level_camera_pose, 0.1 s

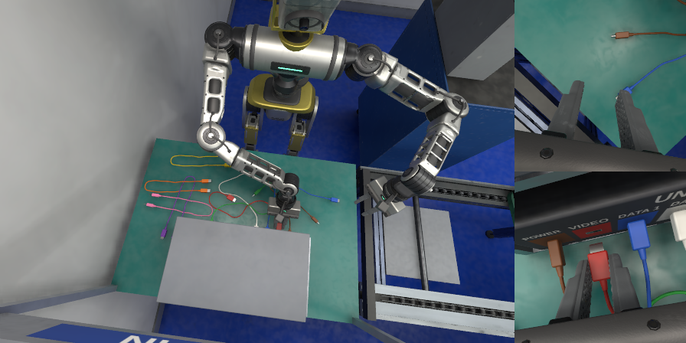R 120 918 127, -7 86 -50, -99 0 13, 19. L 384 780 169, -31 94 -15, -45 0 89, 34. Base. Camera 971, 4 94 35, 100 -4 0
R530730282493586450401500513019 L596695292469594485455500589034 B500500500

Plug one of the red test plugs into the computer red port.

R530730280494586449401501513000
